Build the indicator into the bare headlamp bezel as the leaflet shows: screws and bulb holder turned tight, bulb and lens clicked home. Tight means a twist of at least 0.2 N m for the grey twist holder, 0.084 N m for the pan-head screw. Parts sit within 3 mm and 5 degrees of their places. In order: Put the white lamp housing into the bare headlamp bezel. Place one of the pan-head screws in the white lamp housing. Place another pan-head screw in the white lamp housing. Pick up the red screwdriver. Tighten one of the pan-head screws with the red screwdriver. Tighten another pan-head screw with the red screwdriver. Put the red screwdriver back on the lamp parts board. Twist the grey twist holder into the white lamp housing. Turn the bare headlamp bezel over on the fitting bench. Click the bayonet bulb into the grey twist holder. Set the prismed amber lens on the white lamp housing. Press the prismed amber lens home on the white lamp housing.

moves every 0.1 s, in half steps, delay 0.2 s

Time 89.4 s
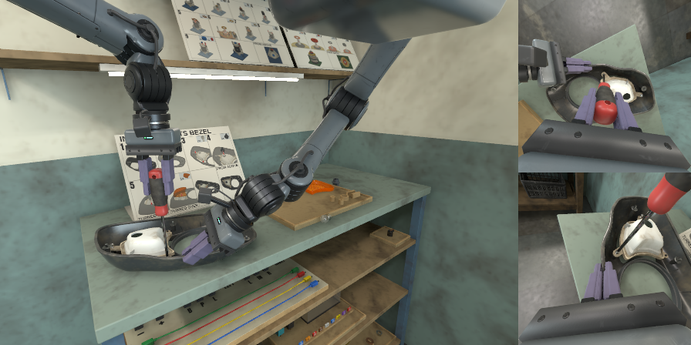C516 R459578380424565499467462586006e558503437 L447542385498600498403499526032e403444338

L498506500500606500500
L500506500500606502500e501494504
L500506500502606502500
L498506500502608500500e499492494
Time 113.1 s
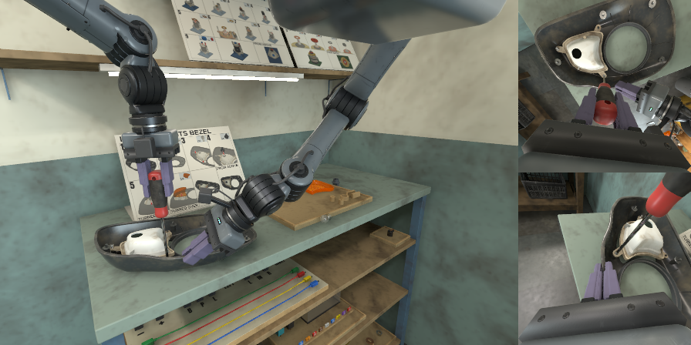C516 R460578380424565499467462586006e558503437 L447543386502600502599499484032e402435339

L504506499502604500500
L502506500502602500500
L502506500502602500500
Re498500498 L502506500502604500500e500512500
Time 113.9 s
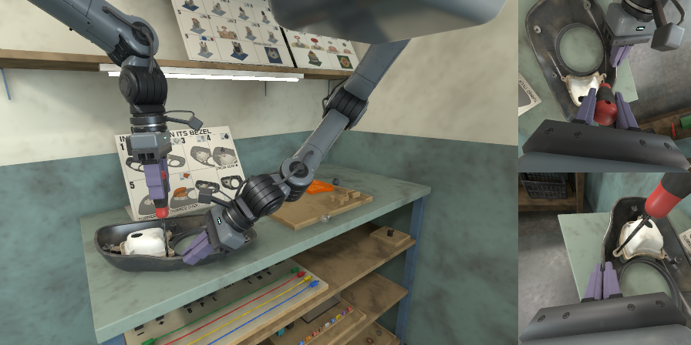C516 R460578380424565499467462586006e558503437 L448543385503600498499498400032e403436341

hold
hold
L502504502502488500500
L502502502502480500500
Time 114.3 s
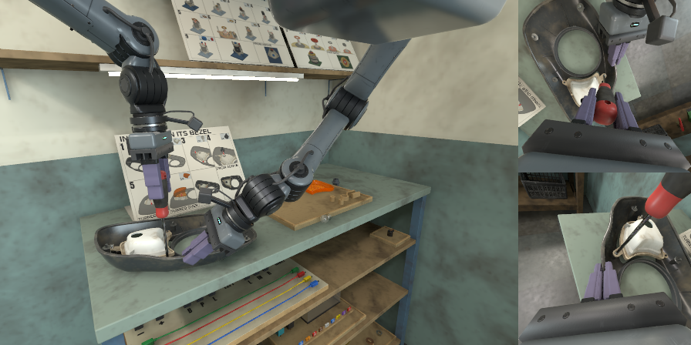C516 R460578380424565499467462586006e558503437 L448543385503600498498498400032e403435341

L500496502502486500500
L500490500502486500500
L498488500500454500500
L496492499500418500500
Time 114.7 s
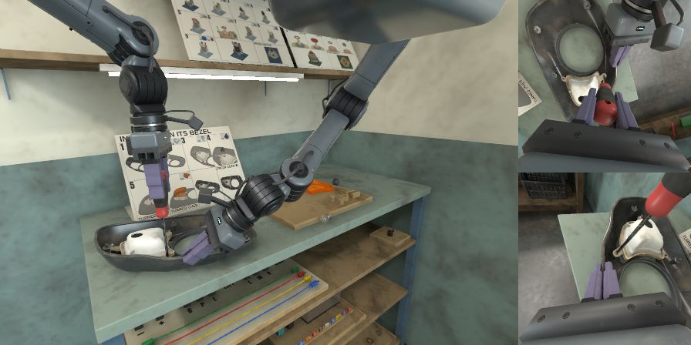C516 R460578380424565499467461586006e558503437 L448543386504600499510499401032e403436339

L496498499500402500500
L498500498500398500500
L500500500500398500500e498506490
L500500500500398500500
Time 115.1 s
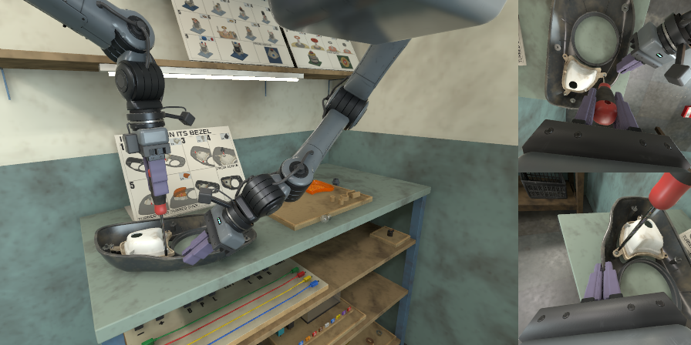C516 R460578380424565499467461586006e558503437 L447542385503600501571499430032e402438335

L498500500500396500500
L500500500498396500500
L500500502500398500500e503506505
L498500500500398502500
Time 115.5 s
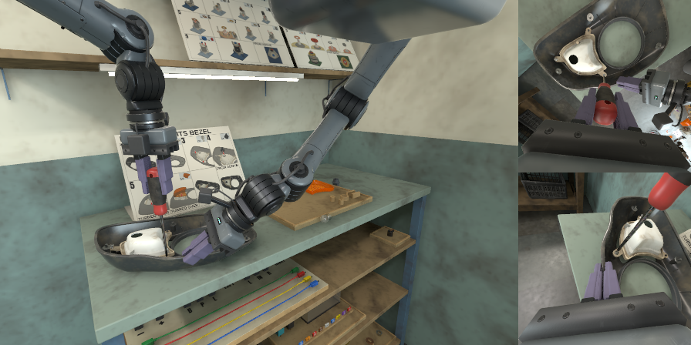C516 R460578380424565499467461586006e558503437 L447542385501600503600498501032e402440334

L498498500500396500500
L500500500500398500500
L500500498498398500500e502506510
L500500500498396500500
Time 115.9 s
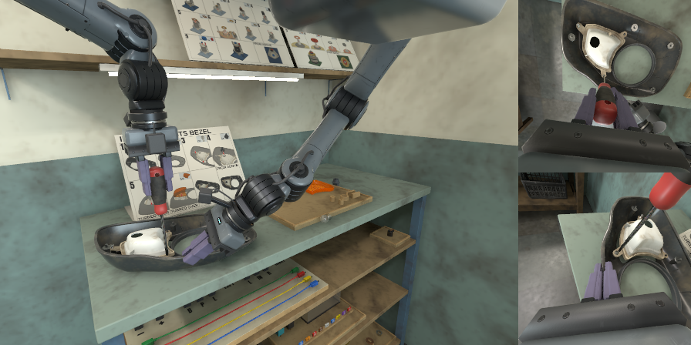C516 R460578380424565499467461586006e558503437 L447542385498600503563499577032e402442334

L498500500500396500500
L500500500500398500500e501506506
L500500498500398500500
L500500500500396500500
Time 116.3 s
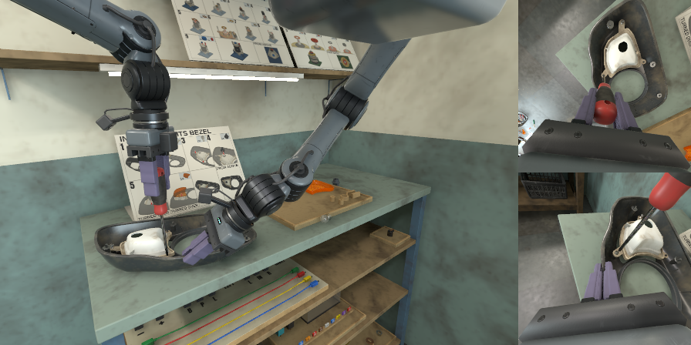C516 R460578380424565499467461586006e558503437 L446542385497600501500499600032e402443336

L502500500498396500500e500496512
L502500500498398500500e499482516
L500498500500398500500
L500500500500396500500
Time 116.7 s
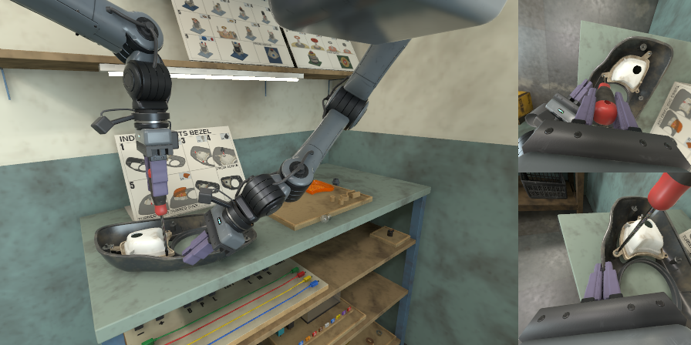C516 R460578380424565499467462586006e558503437 L447542385497600498429499570032e403443338

L500502500500396500500e501510496
L500502500500404500500
L500502500500440500500
hold
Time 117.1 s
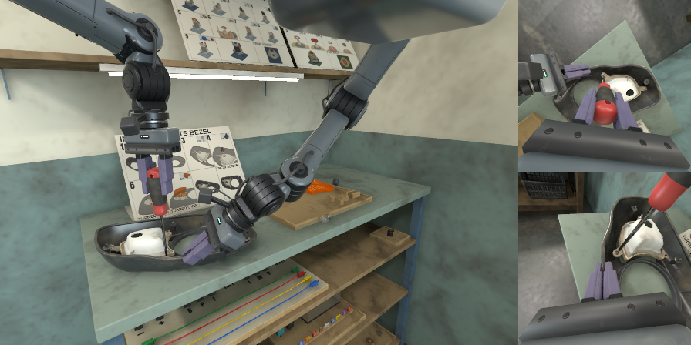C516 R460578380424565499467462586006e558503437 L447542385499600497400499501032e403444337

L500500502500498500500
hold
hold
L500498500500500500500
L502500500
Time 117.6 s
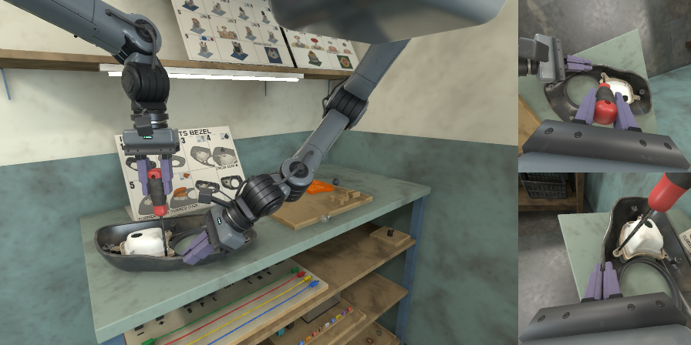C516 R460578380424565499467461586006e558503437 L447542385500600496400499492032e403445337

L506504499
L506508501
L504510501
L500510500500520500500
L500506500500558498500e502494508
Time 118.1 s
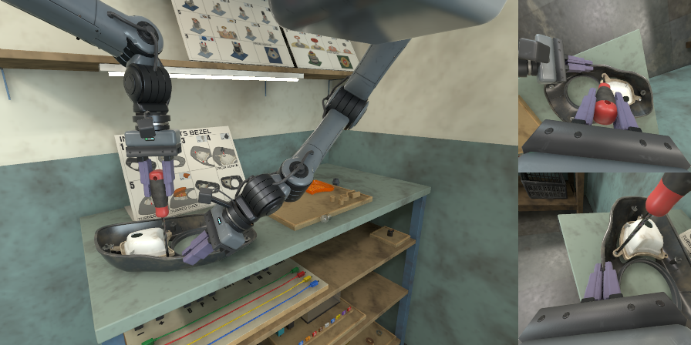C516 R460578380424565499467462586006e558503437 L447543385499600496400499494032e403446338

L500506498502584498500
L500506498502592500500
L500506500502592500500
L498506500500592500500e499488504
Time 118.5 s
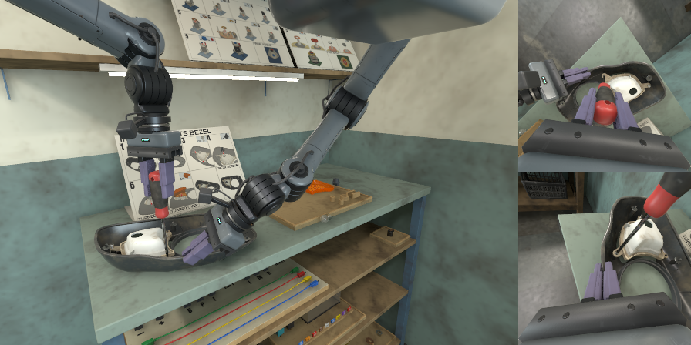C516 R460578380424565499467462586006e558503437 L447544385498600497411499545032e403444339

L498506500500592500500
L498506500500592500500
L498506500502594500500
L498506500502594500500
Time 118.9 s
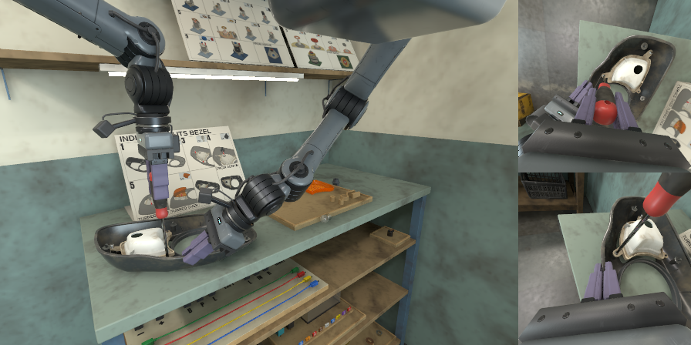C516 R460578380424565499467462586006e558503437 L447544385497600499469500595032e403442339

L498506502502592500500e502494498
L500506502502592500500
L500506502502572502500
L500506502502534502500
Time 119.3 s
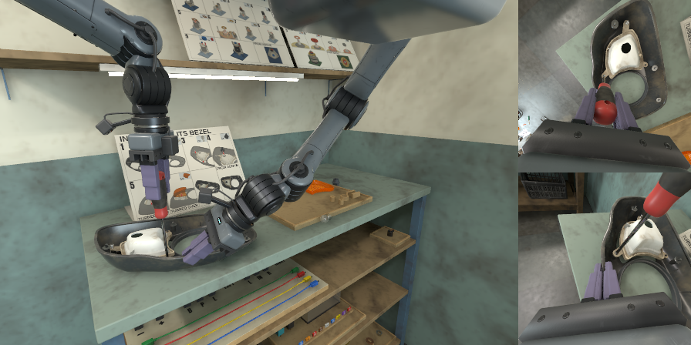C516 R460578380424565499467462586006e558503437 L447544385498600501529500596032e403441338

hold
L500506500502502500500
hold
hold
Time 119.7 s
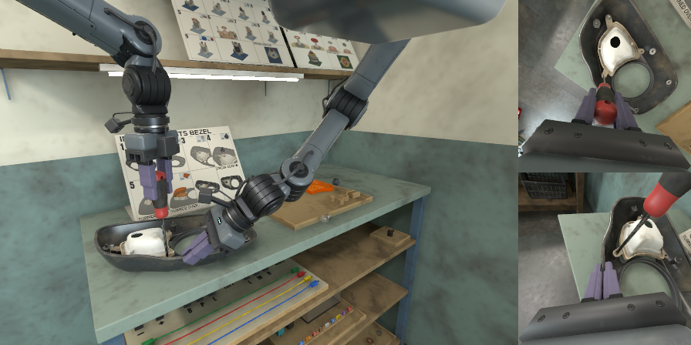C516 R460578380424565499467462586006e558503437 L447544385498600502543500590032e402440338

L500506502500526500500
L500506502502550500500e500492500
L500506502502558500500
L500506502502554500500
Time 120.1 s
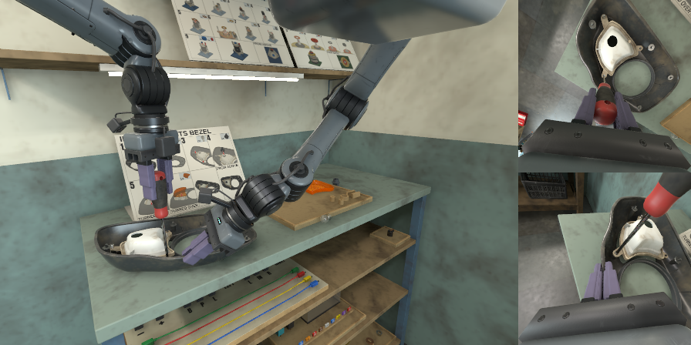C516 R460578380424565499467462586006e558503437 L447544385498600502558499581032e402439338

L500506502502536502500
hold
hold
L502506500500492500500
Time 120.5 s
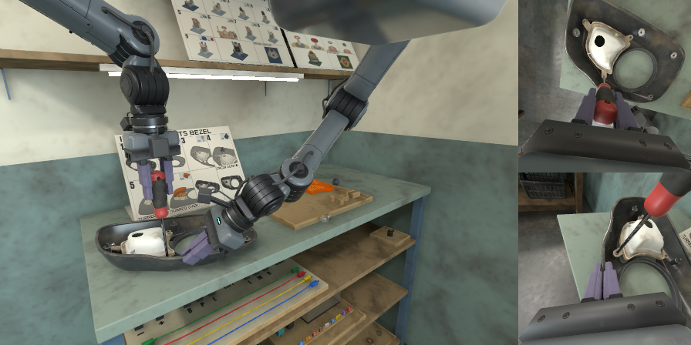C516 R459578380424565500467462586006e558503437 L446544386498600503576499565032e402439338

L502502500500482500500
L502492500502486498500
L502484498
L500486500
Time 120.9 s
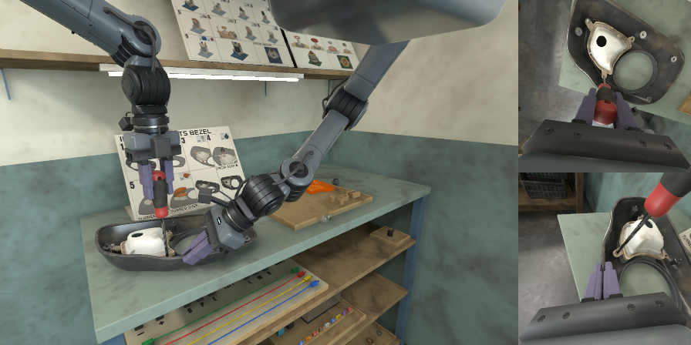C516 R460578380424565499467461586006e558503438 L447543386498600503571499571032e402439338

hold
hold
hold
L500484500498460500500
L500468500498420500500
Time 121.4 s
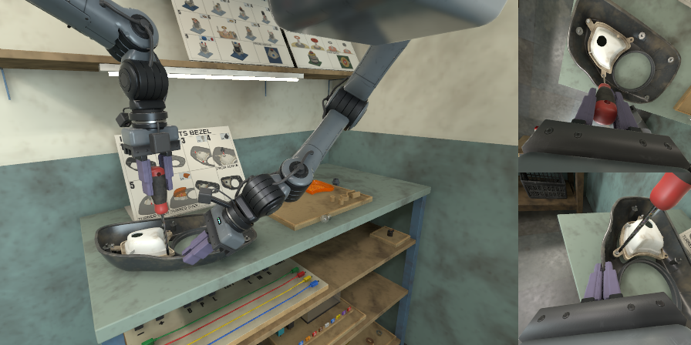C516 R460578380424565499467461586006e558503438 L447541386499600503571498571032e402438336

L496454501500406500500e498476500
L487448505500406502500
L462458512498406500500
L437472521498406500500
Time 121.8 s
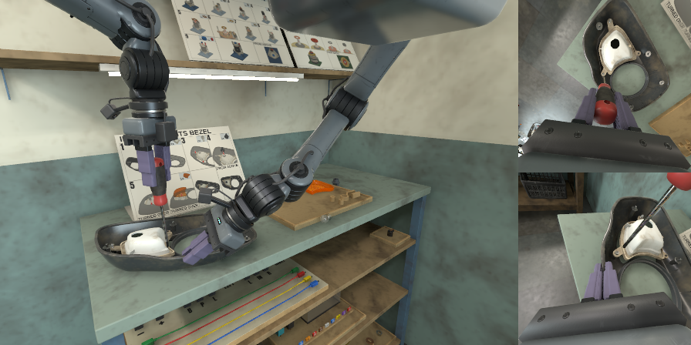C516 R460578380424565500467461586006e558503438 L446534386497600502521499598032e402434336

L418486527500406500500
L410494531500406500500e499494486
L407498532500406500500e502494498
L409498533500406500500e501490504
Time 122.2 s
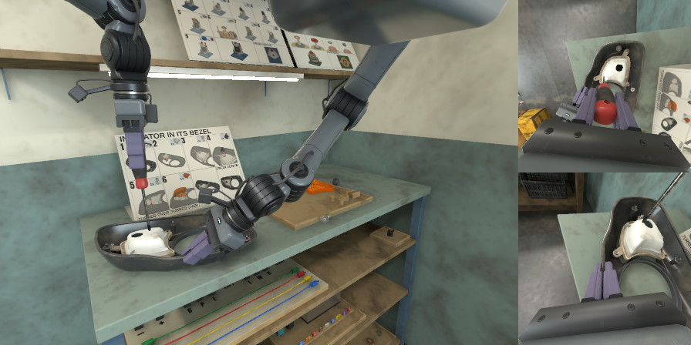C516 R460578380424565499467461586006e558503438 L431528391497600499451500587032e402432332

L420506527500406500500e502494512
L435516524500406502500e501500514
L462534514500408502500
L485546505500408502500
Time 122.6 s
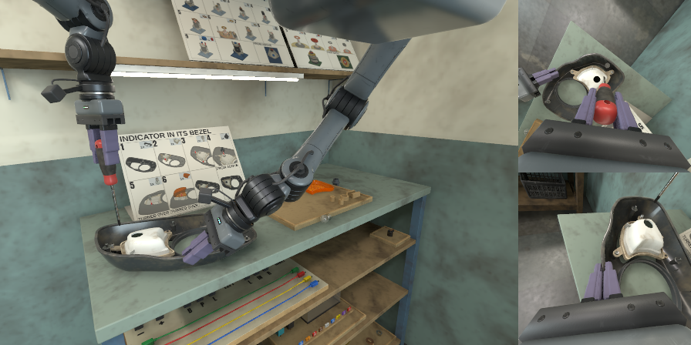C516 R460578380424565500467461586006e558503437 L412529397499600497406500533032e402431334

L498544500500406500500
L500534500500412500500
L500518500500446500500
L500506502500482500500
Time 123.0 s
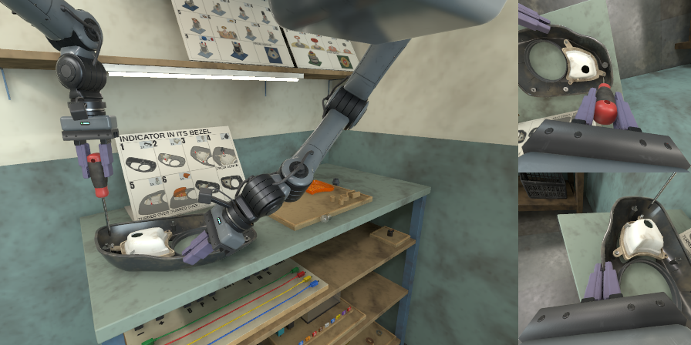C516 R460578380424565500467461586006e558503437 L409539398501600496410500457032e402438335

hold
hold
hold
hold
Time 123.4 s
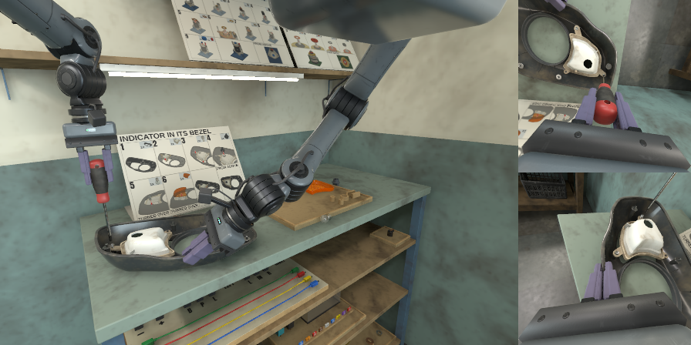C516 R460578380424565499467461586006e558503437 L409540398502600496414500450032e402439335

hold
L500504500
L500508500498500498500
L500508500
L500506500
L500510500e501496504
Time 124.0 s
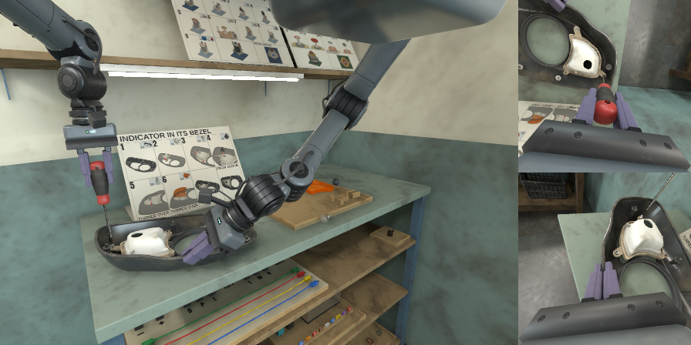C516 R460578380424565499467461586006e558503437 L409541398502600495413500450032e402440336

L500512500500506500500
L498508500500544500500
L500506498500584500500
L500506498502602500500
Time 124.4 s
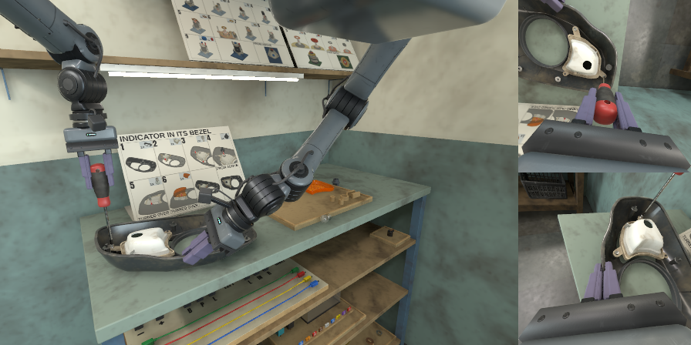C516 R460578380424565499467462586006e558502437 L409542398502600495407500462032e402439337

L500506498502600502500e499486506
L500506500500564502500
hold
hold
